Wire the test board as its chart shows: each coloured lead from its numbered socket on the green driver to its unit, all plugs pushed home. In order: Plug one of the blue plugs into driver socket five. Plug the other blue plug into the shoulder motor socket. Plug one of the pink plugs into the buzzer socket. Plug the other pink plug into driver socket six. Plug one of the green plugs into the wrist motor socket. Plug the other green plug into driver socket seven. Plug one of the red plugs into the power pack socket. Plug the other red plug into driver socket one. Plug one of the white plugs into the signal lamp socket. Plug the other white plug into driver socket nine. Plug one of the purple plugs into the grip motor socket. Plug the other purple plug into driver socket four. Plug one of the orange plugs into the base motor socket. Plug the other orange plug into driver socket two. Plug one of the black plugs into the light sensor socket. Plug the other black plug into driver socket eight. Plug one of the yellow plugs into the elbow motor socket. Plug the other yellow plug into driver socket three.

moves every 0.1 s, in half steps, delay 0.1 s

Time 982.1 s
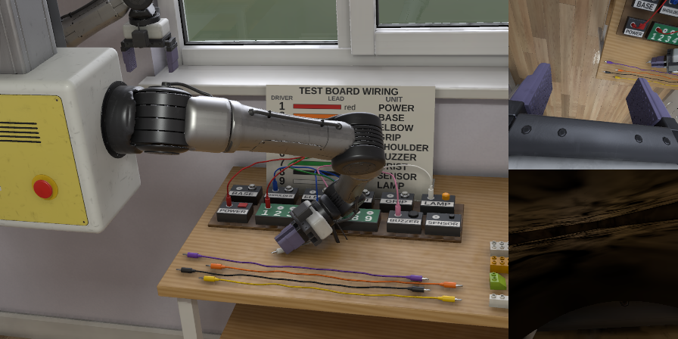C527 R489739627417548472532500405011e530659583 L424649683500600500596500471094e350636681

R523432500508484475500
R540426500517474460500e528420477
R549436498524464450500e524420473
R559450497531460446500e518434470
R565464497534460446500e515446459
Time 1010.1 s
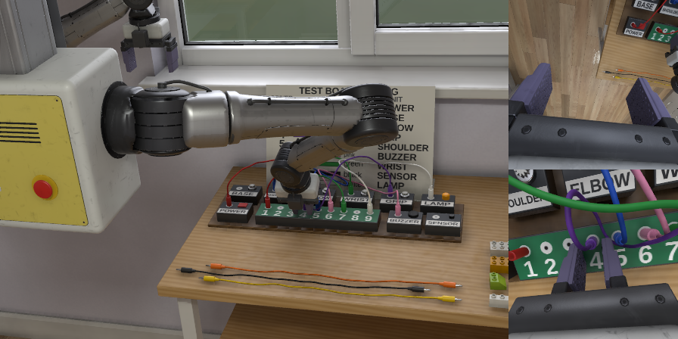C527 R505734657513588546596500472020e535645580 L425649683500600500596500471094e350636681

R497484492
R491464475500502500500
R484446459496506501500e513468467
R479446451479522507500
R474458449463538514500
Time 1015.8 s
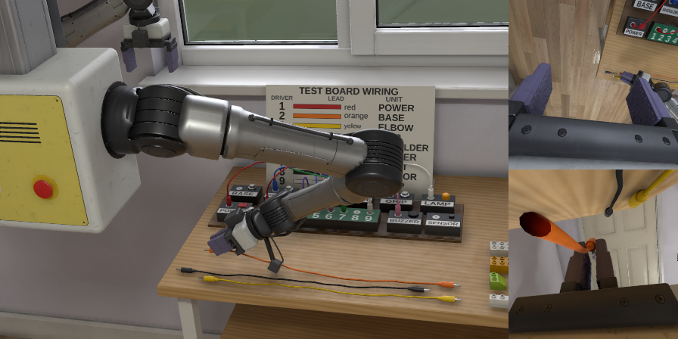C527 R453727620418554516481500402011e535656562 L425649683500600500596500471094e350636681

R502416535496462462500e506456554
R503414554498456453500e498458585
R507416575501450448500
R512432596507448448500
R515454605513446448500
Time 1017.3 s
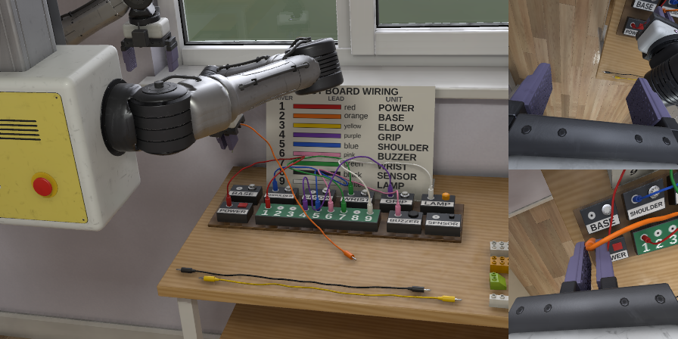C527 R465706689515592537593499463011e514635620 L425649684500600500596500471094e350636681

R503608517517480494500
R501598504
R499574499
R500552497
R499534499500498500500
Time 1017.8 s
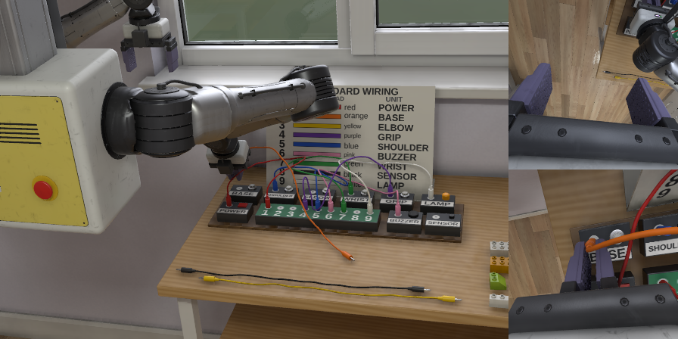C527 R466728692514588545596499471011e511649620 L425649683500600500596500471094e350636681

R499524499
R500518497
R500512497
hold
R501504499
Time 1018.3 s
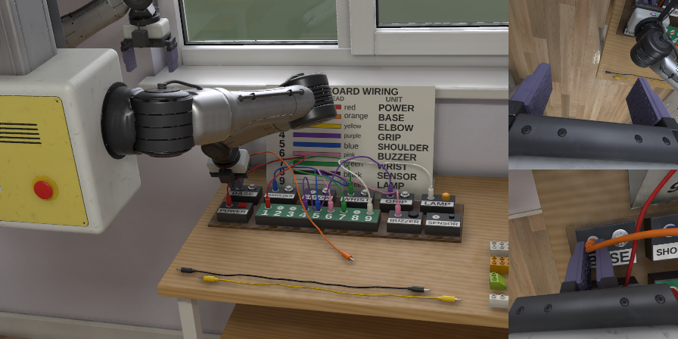C527 R465732692514588546596500472011e510651620 L424649683500600500596500471094e350636681

hold
hold
R500508497496500501500
R501514496492500503500
R500516494484502504500
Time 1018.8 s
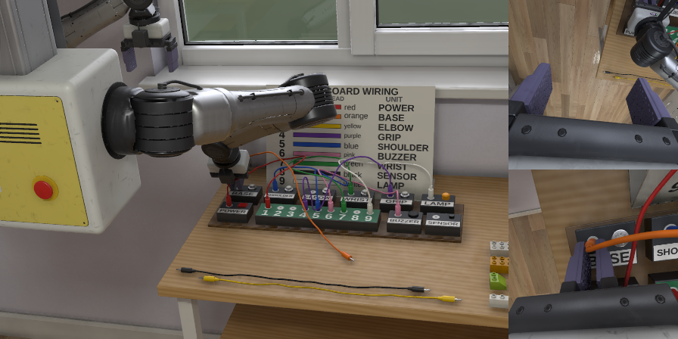C527 R465733692513589544596500472011e510652620 L425649684500600500596500471094e350636681

R500514494482502504500e487488516
R500516492482500504500e490494510
R500518492484500504500e492498509
R500518492e494506503
R501516493e496506501
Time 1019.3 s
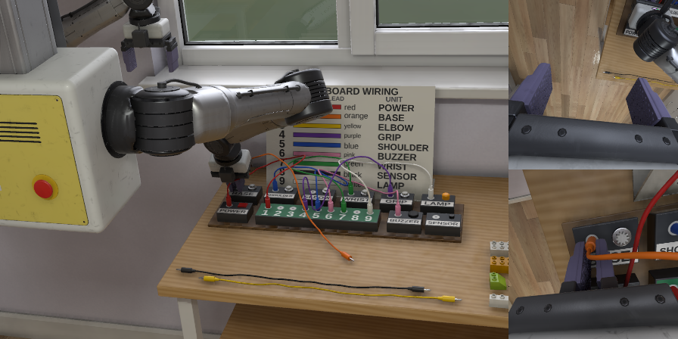C527 R465734691510594534596500472011e508650622 L425649684500600500596500471094e350636681

hold
hold
hold
R501508496494500500515
R500502500494500500508
R500500500
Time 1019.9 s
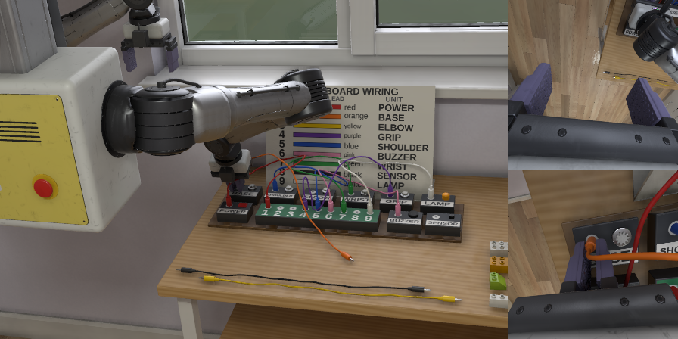C527 R465734691510594533596500472011e507650623 L424649684500600500596500471094e350636681

hold
hold
hold
R500492497
R499480496
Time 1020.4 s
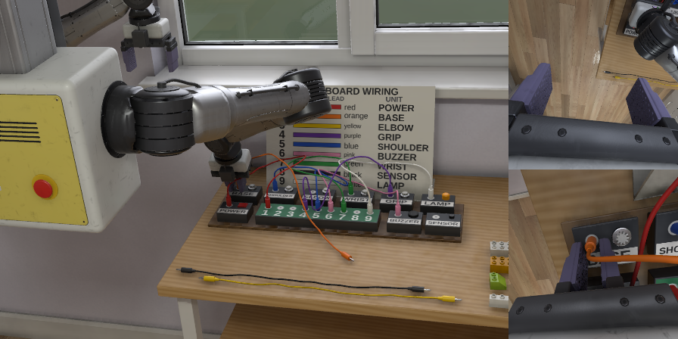C527 R465734691510594532596499472019e507649623 L424649683500600500596500471094e350636681

R497452489
R496422482499496501500
R494390477492482503500e530426487
R491374472480468503500
R484378451472458503500
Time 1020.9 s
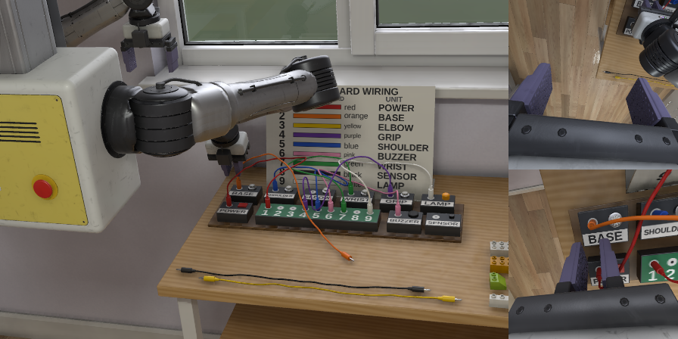C527 R464714687506596529598500480019e514635619 L424649683500600500596500471094e350636681

R480398424463454503500
R494448393456452499500
R516496373450454496500e525482469 Le500500500
R555530380446458492500e525500469
R591544399445460488500e523508472
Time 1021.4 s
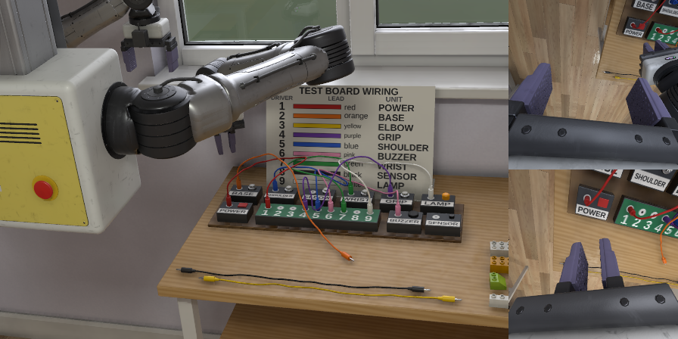C527 R465699661503600493598499522019e521626611 L425649683500600500596500471094e350636681

R613554417442462482500e514514483
R620556427440466475500e500522500
R620558433438470469500e487524518
R617562439436472465500
R609570442439476462500
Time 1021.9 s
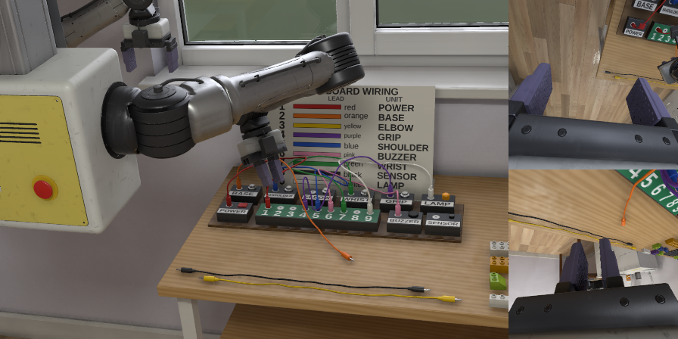C527 R495713641532579448586500552019e521632612 L425649683500600500596500471094e350637681

R595574444445480462500
R571572454463486472500
R549564464482492485500
R528544477493496493500
R513524487
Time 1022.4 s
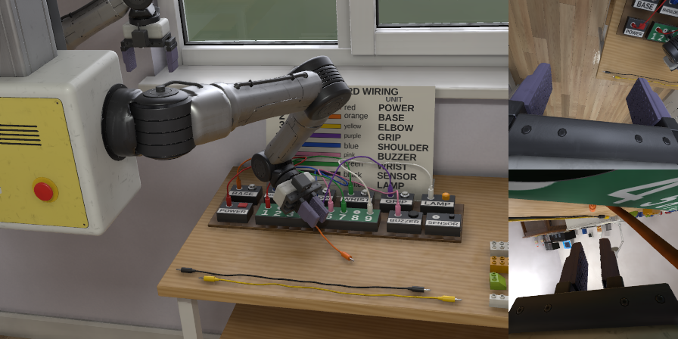C527 R515731629555547431578500562019e515646616 L425649683500600500596500471094e351636681

R503510497500500500500
hold
hold
hold
R506500494
R514502483
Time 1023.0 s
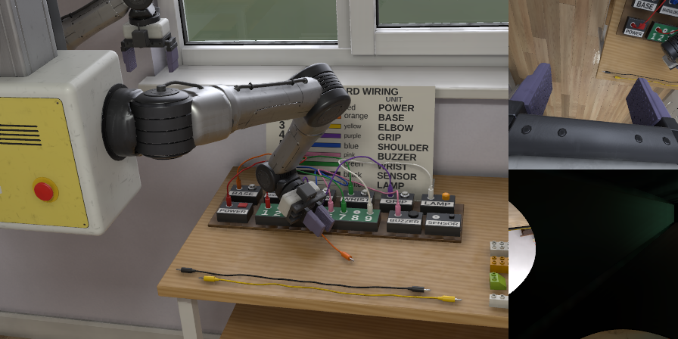C527 R516733628555547431578500562019e515647616 L424649683500600500596500471094e350636681

R531510457500504500500e530512459
R542520438500508500500e539518440
R538530442500508500500e528520452
R522536466e511526472
R510528487e503526483
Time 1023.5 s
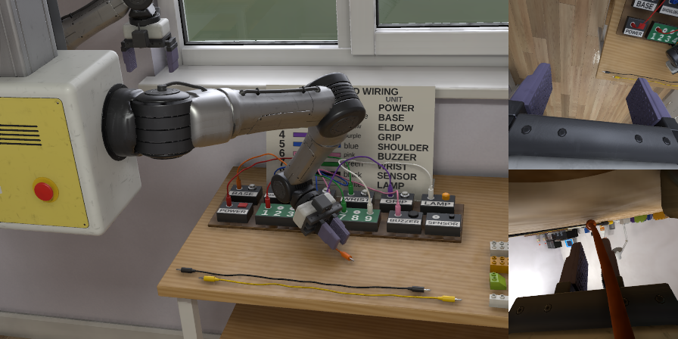C527 R524738616552547428581500559019e522652605 L425649683500600500596500471094e350636681

R504516496e500520492
R503508500e500510494
hold
hold
hold
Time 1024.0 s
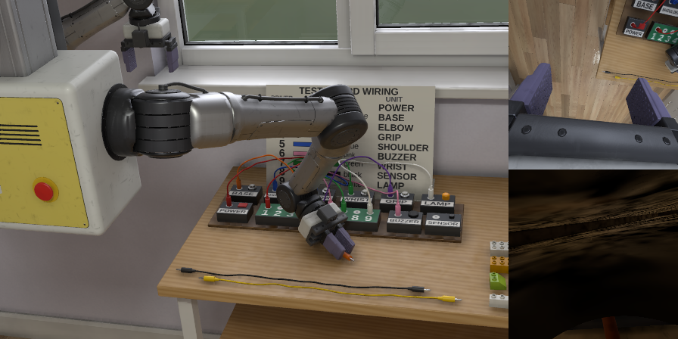C527 R525741616552547428581500559019e522654604 L425649683500600500596500471094e350636681

hold
hold
hold
hold
R497500500500500500482
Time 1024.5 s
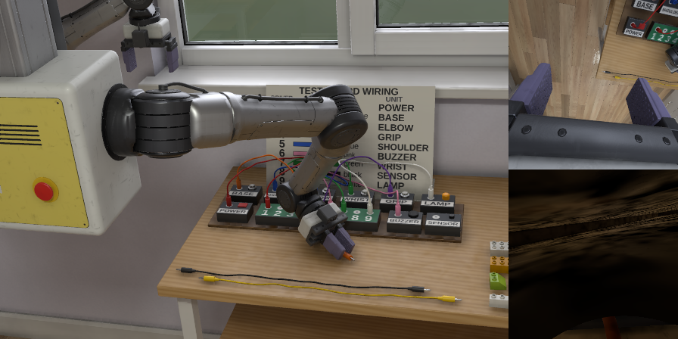C527 R525741616552547429581500559019e522654604 L425649683500600500596500471094e350636681

hold
R500500500
hold
hold
hold
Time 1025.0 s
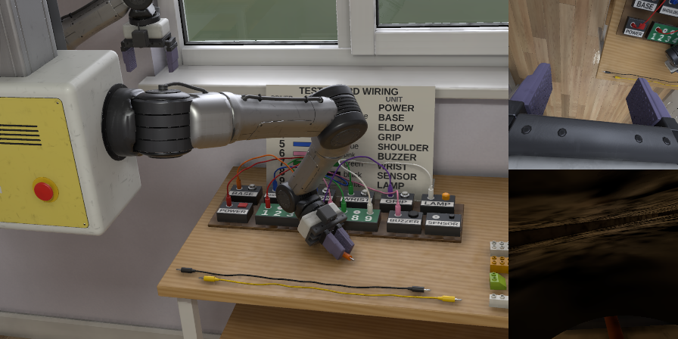C527 R525741616552547429581500559012e522654604 L425649683500600500596500471094e350636681

hold
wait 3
R500494500
R499482501501500501500
R493460504510502507500
R487442507520506514500
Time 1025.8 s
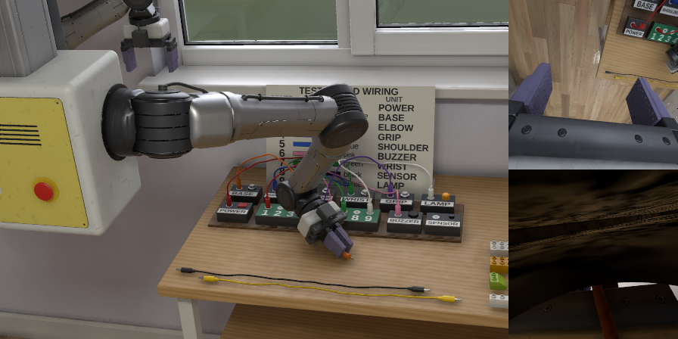C527 R525738616551548429581500559011e524651601 L424649683500600500596500471094e350636681

R482436510535512524500
R472442514548516531500
R463452517555518532500
R458460520558520532500e532460411
R453470524560524531500
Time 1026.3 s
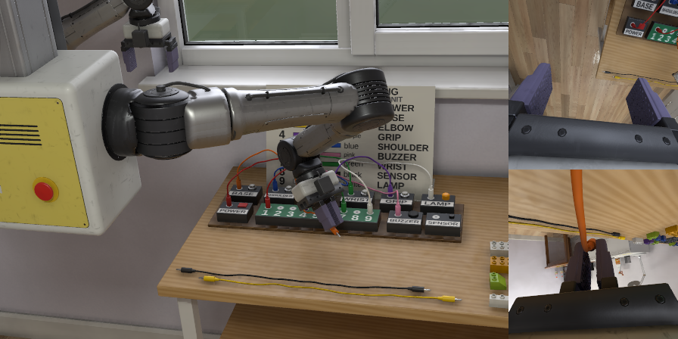C527 R517723619528583451588499548011e536637580 L425649683500600500596500471094e350636681

R449478529560528528500
R444486531559530522500
R441494534558532518500
R441502537557536514500
R441510540558542510500
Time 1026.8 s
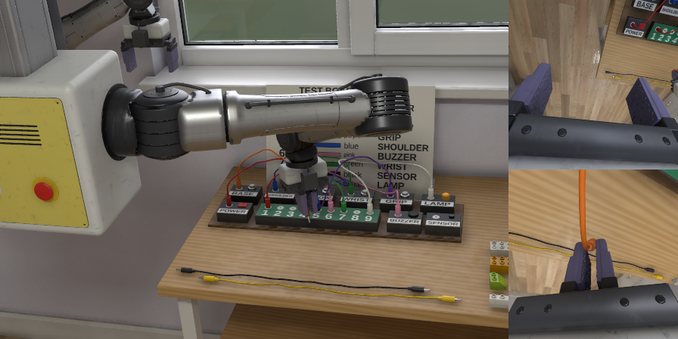C527 R503719628501600499597499523011e539637564 L425649683500600500596500471094e350636681

R439520547555546504500
R442528555550548501500
R449536568542546500500
R462542578534544497500
R486536585521528496500e476542578
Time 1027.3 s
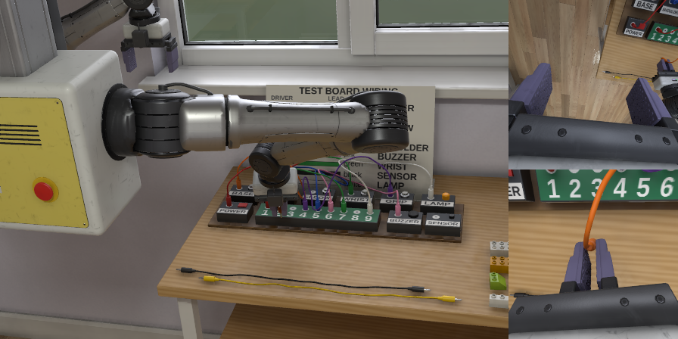C527 R489725642508591541598500480011e536648574 L425649683500600500596500471094e350636681

R507522586e479516569
R517508571
R514502548
R509502525
R506504514
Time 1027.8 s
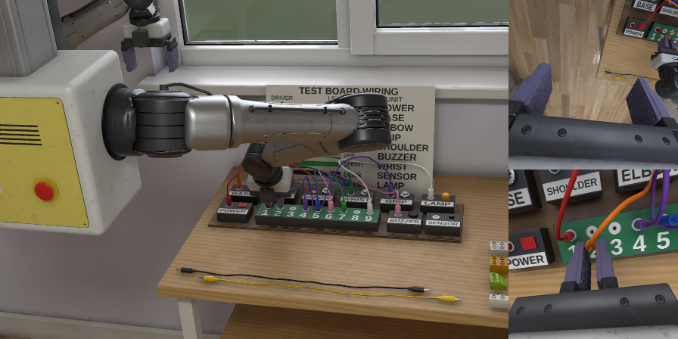C527 R490729660513588545596500472011e532650585 L425649683500600500596500471094e350636681

R503506508
R500508503
R499510499
R499510499
hold
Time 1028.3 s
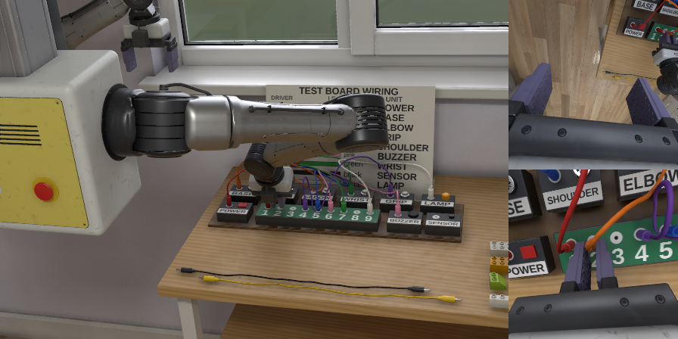C527 R491731662513588546596500472011e531652586 L425649683500600500596500471094e350636681

hold
hold
R500508497
R500516497
R500518497
R500518494
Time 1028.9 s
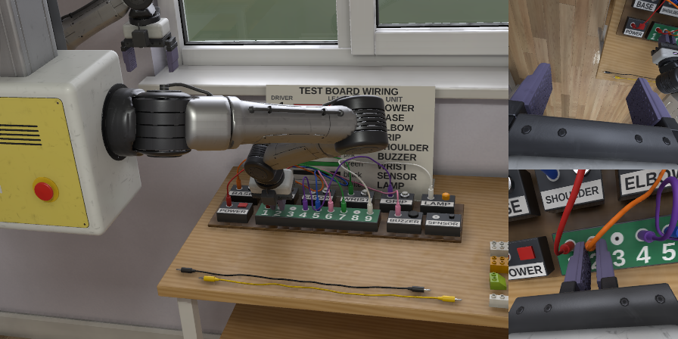C527 R491733662513588546596500472011e531653586 L425649684500600500596500471094e350636681

R500520494
R500520494
hold
hold
R500508497496502501515
R500502500496502501508
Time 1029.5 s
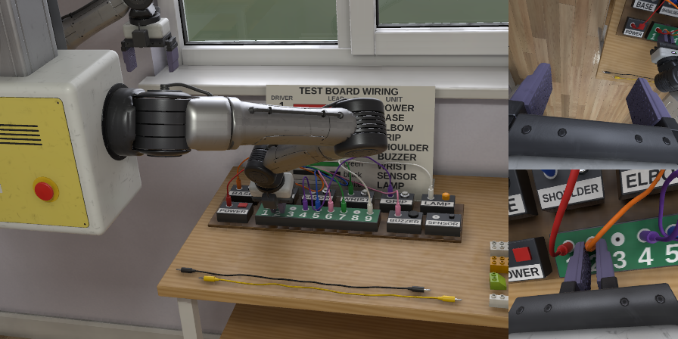C527 R491734662513587547596500472011e531654586 L425649684500600500596500471094e350636681

R500500500
hold
hold
R500498500
R500492497
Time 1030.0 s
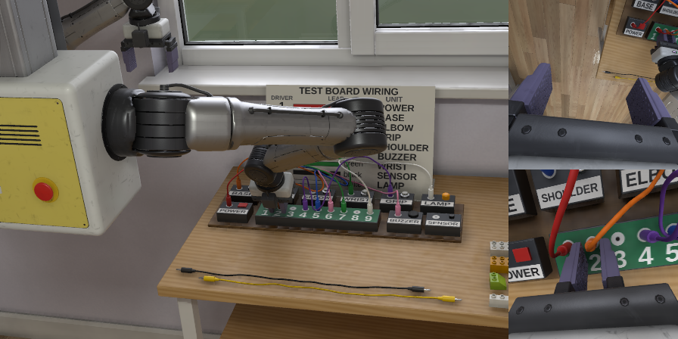C527 R491734662513588545596500472019e531653587 L424649683500600500596500471094e350636681

R499484490
R498462470500498500500e514476474
R501442448499492501500e524460450
R515442428490472501500e531444426
R529456416479450502500
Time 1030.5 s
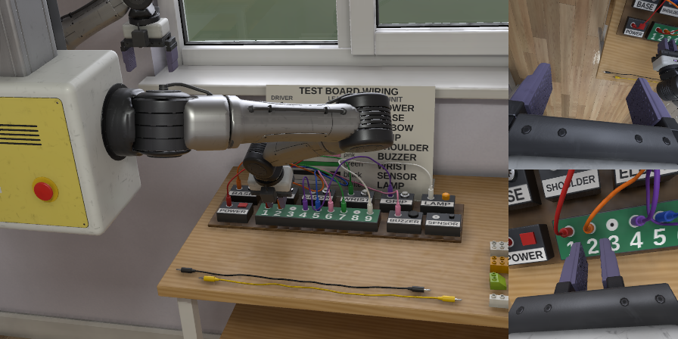C527 R491725653511589545597500477019e536645576 L424649683500600500596500471094e350637681

R538470416470436502500
R543480419466434500500
R549486419463434495500
R555490419460436489500
R558494419458440483500
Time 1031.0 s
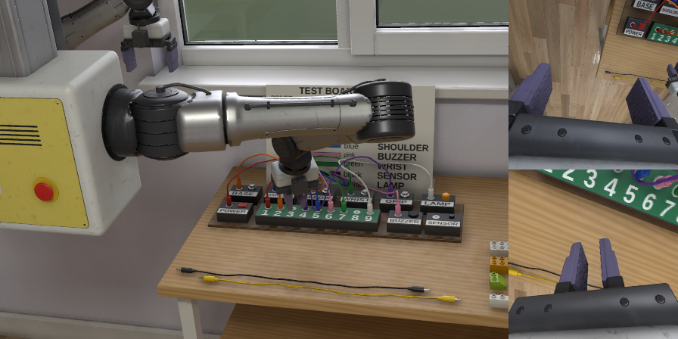C527 R502718631495598518594499534019e539635558 L425649683500600500596500471094e350636681

R558498419457442478500
R558502419459446470500
R560504419457448463500
R563508419459452456500
R565512423460456452500
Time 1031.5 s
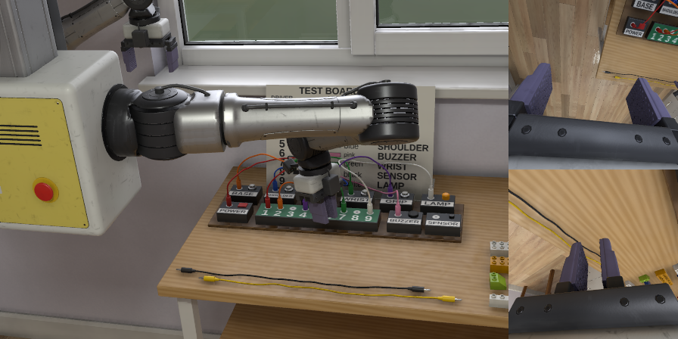C527 R518718610521596483565499576019e539634553 L425649683500600500596500471094e350636681

R562516426463460446500
R562520429466462441500e499526504
R563528433470466436500e497538508
R561538439474472438500e494548520
R555546453481480453500e493546521
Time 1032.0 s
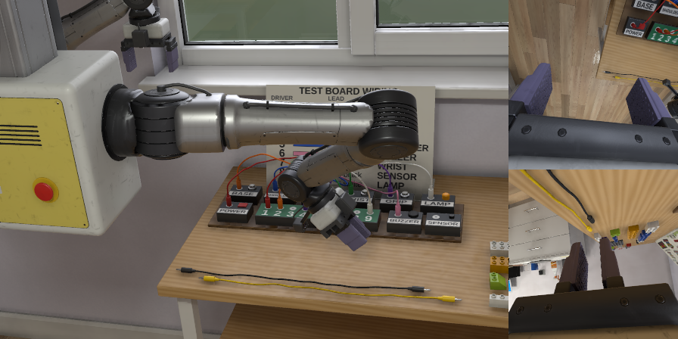C527 R535724591572564473536499593019e539642555 L425649683500600500596500471094e351636681

R547548464490488470500e493540510
R531536480496494484500
R514520491
R504508499
hold
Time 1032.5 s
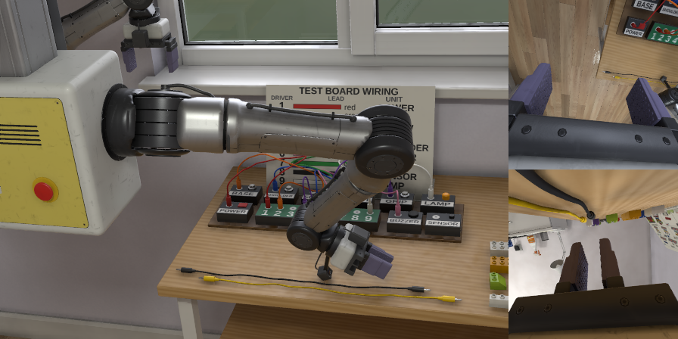C527 R544733584585547475528500596019e538648556 L424649683500600500596500471094e350636681

hold
R500500500
R501500501
R507500499
R520504494
R547512487
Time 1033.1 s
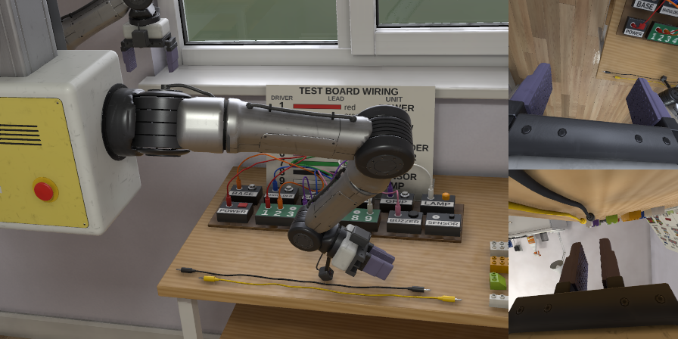C527 R545733584585547475528500596019e538647555 L424649683500600500596500471094e350636681

R569520481
R561528481499502501500e499506484
R537534489e497516497
R514528497
R503516500
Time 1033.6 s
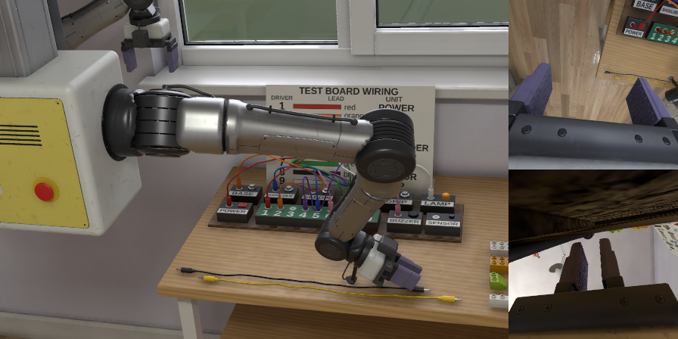C527 R558740581584547474529501596019e537649553 L424649683500600500596500471094e350637681

R500506500
hold
hold
R500500500500500500481
hold
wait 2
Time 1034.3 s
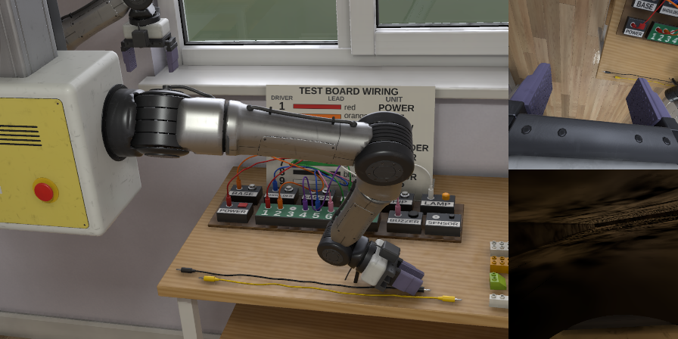C527 R558741581584547474529500596019e537650554 L425649683500600500596500471094e351637681

hold
hold
hold
hold
R500494500
R501482501501500501500
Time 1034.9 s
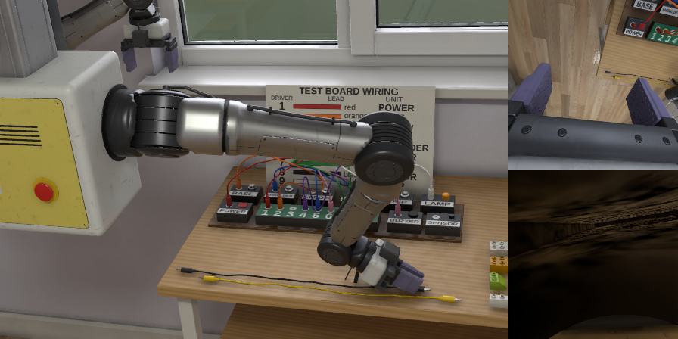C527 R558741581584547474529500596011e537649554 L424649683500600500596500471094e351637681

R503460506506504514500
R506442508511512528500
R513436513516520544500
R516440518521526555500
R519446530529530556500
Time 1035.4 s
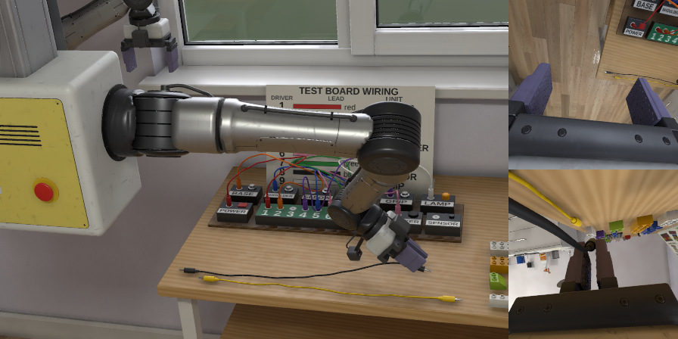C527 R560727584562573471542501591011e538637538 L425649683500600500596500471094e350637681

R521454535531534554500
R523470542534538551500
R523484548537542548500
R523496551540546542500
R523504548540548537500
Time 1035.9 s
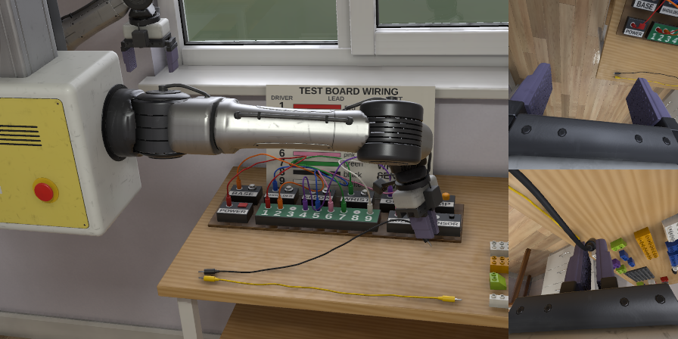C527 R566720595513598487572500569011e537633535 L425649683500600500596500471094e350637681

R521510547541550530500
R520514545541554524500
R517516542538558518500
R514518542537560514500
R511520542537562508500
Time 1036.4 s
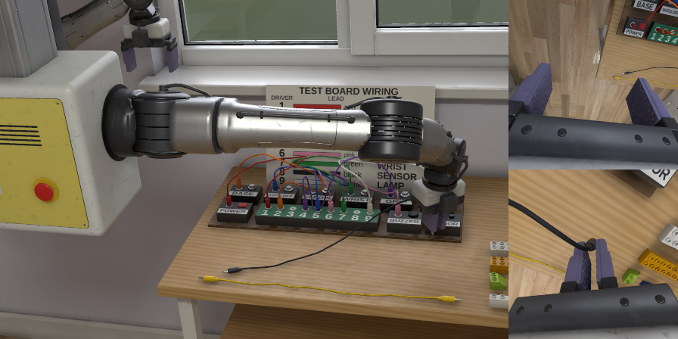C527 R572723608494597523597500525011e538635538 L425649683500600500596500471094e351637681

R510520541534562503500
R509520542528562500500
R507522547524558498500
R512520565517540497500e507512547
R519518583
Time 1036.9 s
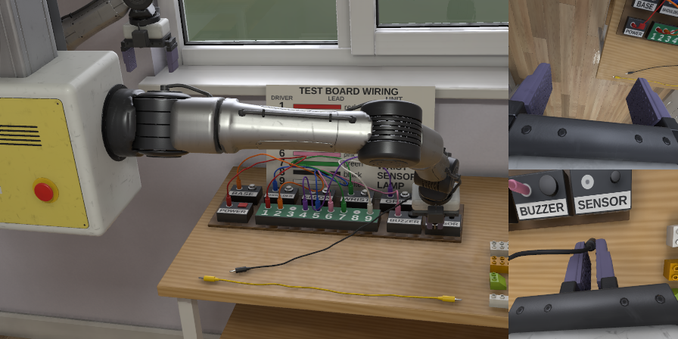C527 R575729621512588545596501473011e538638543 L424649683500600500596500471094e351636681

R524508581501504499500
R517506556
R510502530
R504502516
R503504508
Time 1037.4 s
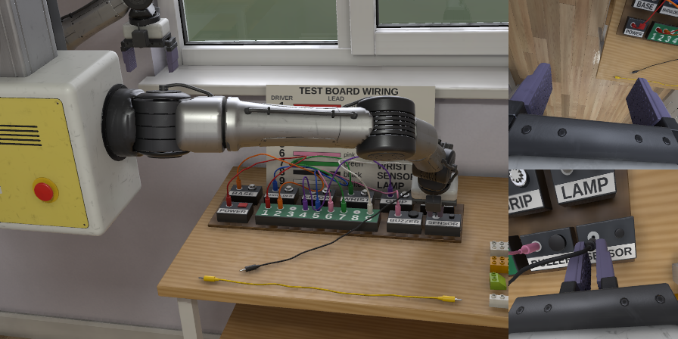C527 R579730635513588546596500472011e539642556 L425649683500600500596500471094e351636681

R500508503
R500510500
R501510499
R500508500
hold
